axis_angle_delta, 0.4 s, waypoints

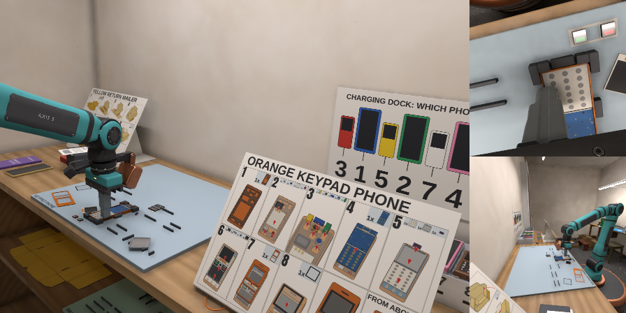R 447 72 35, 0 0 -100, 5 100 0, 0. Base. Camera -113 -776 496, 77 57 -28, 61 -79 5

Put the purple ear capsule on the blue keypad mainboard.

position: 0.1 -0.1 1.2; rotation: 1.00 0.07 -0.01 0.5; gripper: 2.1
base: 0.0 0.0 0.0
